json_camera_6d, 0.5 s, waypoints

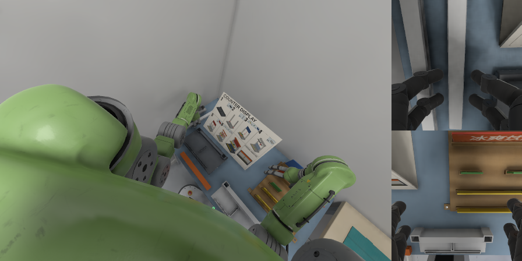R 401 242 606, 0 48 88, 63 68 -37, 126, tips 18 -74 147, 18 74 147, -18 74 147, -18 -74 147. L -19 -62 980, -3 45 89, 57 74 -36, 34, tips 18 25 146, 18 -25 147, -18 -25 146, -18 25 147. Base. Camera 846, 0 -49 -87
{"right": {"position": [0.401, 0.242, 0.606], "rotation": [0.777, -0.554, 0.300, 0.630, 0.682, -0.372], "gripper": 0.126, "thumb": [0.018, -0.074, 0.147], "index": [0.018, 0.074, 0.147], "middle": [-0.018, 0.074, 0.147], "ring": [-0.018, -0.074, 0.147]}, "left": {"position": [-0.019, -0.062, 0.980], "rotation": [0.823, -0.495, 0.277, 0.567, 0.741, -0.359], "gripper": 0.034, "thumb": [0.018, 0.025, 0.146], "index": [0.018, -0.025, 0.147], "middle": [-0.018, -0.025, 0.146], "ring": [-0.018, 0.025, 0.147]}, "base": [0.000, 0.000, 0.000]}

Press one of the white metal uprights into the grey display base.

{"right": {"position": [0.401, 0.242, 0.607], "rotation": [0.777, -0.554, 0.300, 0.630, 0.682, -0.372], "gripper": 0.126, "thumb": [0.018, -0.074, 0.147], "index": [0.018, 0.074, 0.147], "middle": [-0.018, 0.074, 0.147], "ring": [-0.018, -0.074, 0.147]}, "left": {"position": [-0.018, -0.054, 0.996], "rotation": [0.823, -0.496, 0.276, 0.567, 0.745, -0.351], "gripper": 0.034, "thumb": [0.018, 0.025, 0.147], "index": [0.018, -0.026, 0.147], "middle": [-0.018, -0.026, 0.147], "ring": [-0.018, 0.026, 0.147]}, "base": [0.000, 0.000, 0.000]}
